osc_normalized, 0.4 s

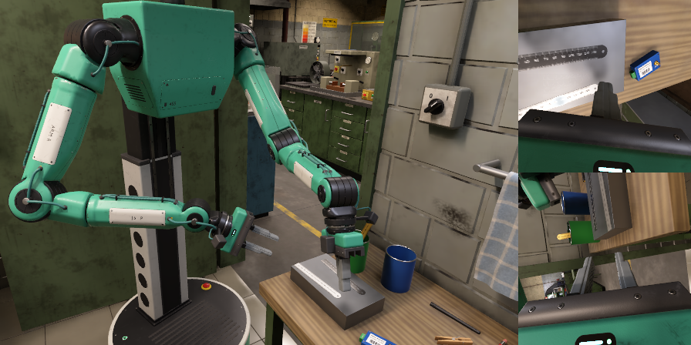R 491 -52 79, 67 62 -41, -12 -45 -88, 32. L 708 -54 70, 32 -22 -92, 77 -51 39, 0. Base. Camera 973 -672 578, -61 71 -35, 75 66 3

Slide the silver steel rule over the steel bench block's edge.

[0.000, 0.000, 0.000, 0.000, 0.000, 0.000, 0.41, -0.058, -0.008, -0.010, 0.000, 0.000, 0.000, 1.00, 0.000, 0.000, 0.000]
